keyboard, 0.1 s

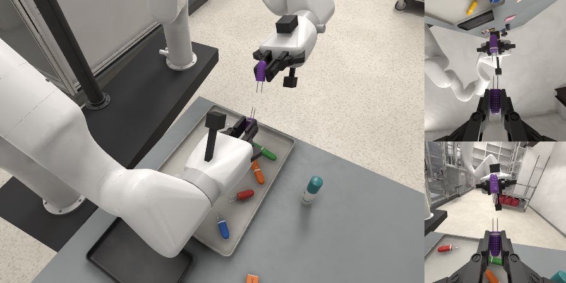R 51 450 352, 55 7 83, 82 -20 -53, 17. L 101 380 458, -58 2 -82, 77 -31 -56, 17. Camera 1465, -3 81 59, 100 3 0

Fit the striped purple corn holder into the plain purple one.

R> r1 w1 x17 L> a1 f2 s3 i1 q1 j1 x17
